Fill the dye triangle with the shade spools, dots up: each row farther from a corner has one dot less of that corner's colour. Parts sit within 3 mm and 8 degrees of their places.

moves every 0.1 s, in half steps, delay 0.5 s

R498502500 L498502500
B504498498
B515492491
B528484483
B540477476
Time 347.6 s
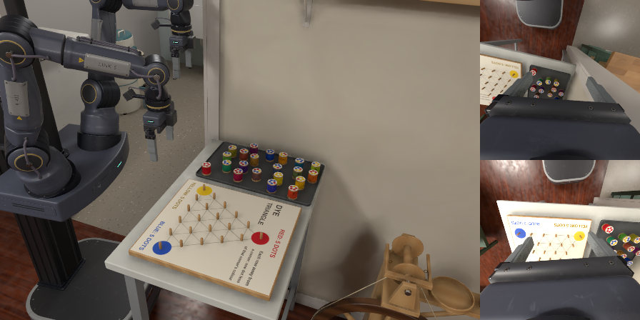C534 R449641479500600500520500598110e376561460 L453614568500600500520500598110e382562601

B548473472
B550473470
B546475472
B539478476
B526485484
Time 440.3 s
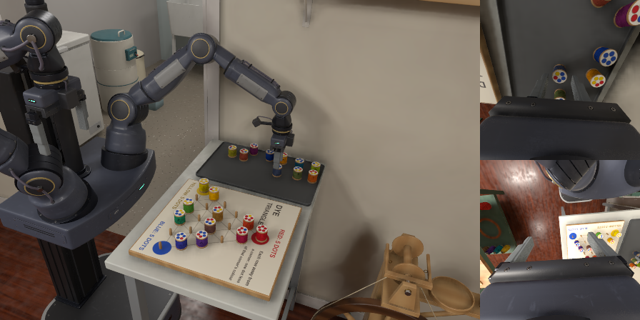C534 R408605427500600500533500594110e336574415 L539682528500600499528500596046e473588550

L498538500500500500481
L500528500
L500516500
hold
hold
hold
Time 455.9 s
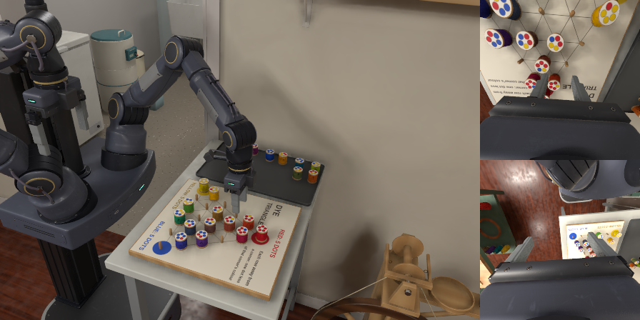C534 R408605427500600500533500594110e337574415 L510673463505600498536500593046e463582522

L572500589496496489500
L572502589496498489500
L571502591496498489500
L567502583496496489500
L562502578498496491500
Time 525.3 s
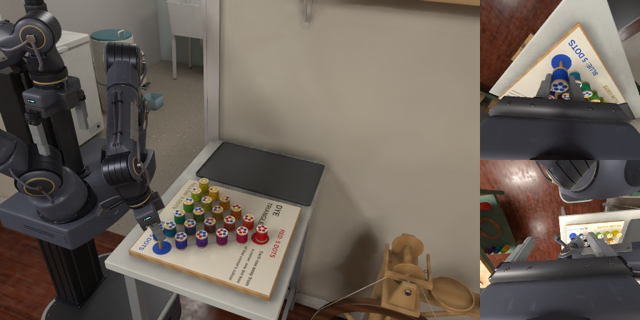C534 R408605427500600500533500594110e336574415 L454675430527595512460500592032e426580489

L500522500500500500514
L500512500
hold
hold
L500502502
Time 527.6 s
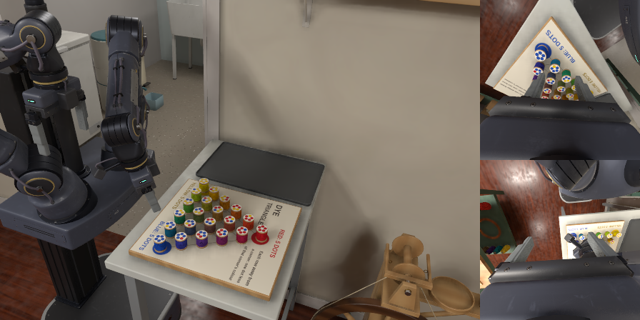C534 R408605427500600500533500594110e336574415 L448658445522597509460501592067e424568507

L494492515
L498496508
L499498504
hold
hold
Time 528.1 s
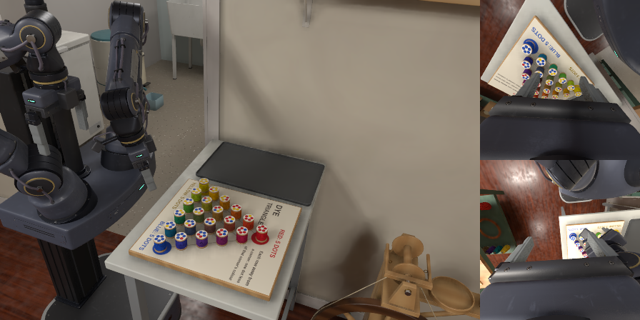C534 R408605427500600500533500594110e336574415 L444649455519598507460501592080e422562521

hold
hold
hold
hold
hold
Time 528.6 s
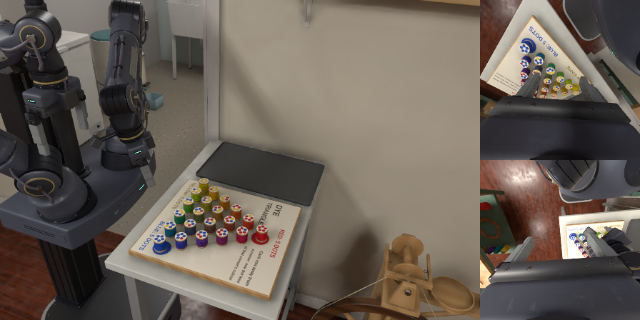C534 R408605427500600500533500594110e337574415 L443648456519598508460500592080e422561523

hold
hold
hold
hold
hold
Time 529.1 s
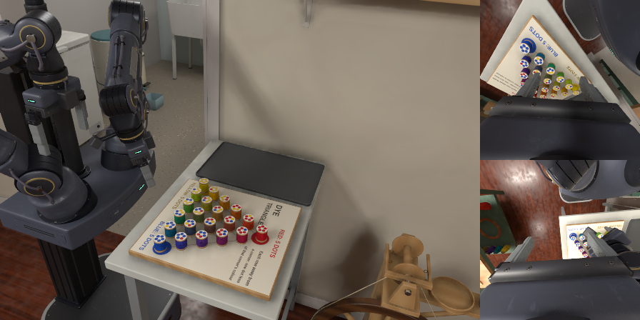C534 R408605427500600500533500594110e337574415 L443648456519598508460500592080e422561523

hold
hold
hold
hold
hold
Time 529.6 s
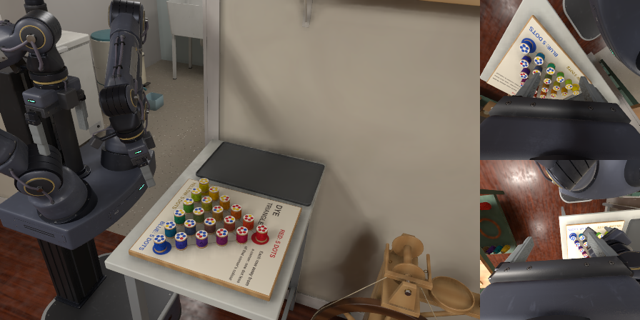C534 R408605427500600500533500594110e337574415 L443648456519598508460500592080e422561523

done
